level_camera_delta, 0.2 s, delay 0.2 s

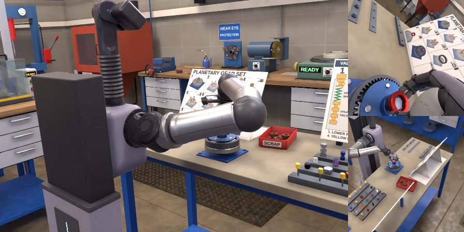R 153 363 1232, 0 100 0, -5 0 100, 31, tips 12 17 104, 20 60 105, 5 61 105, -8 35 47. Base. Camera 1268, -2 24 97, 100 6 0

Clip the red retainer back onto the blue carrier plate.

R500510499500500500485t502513498i499493498m500493498r500500500 B500500500
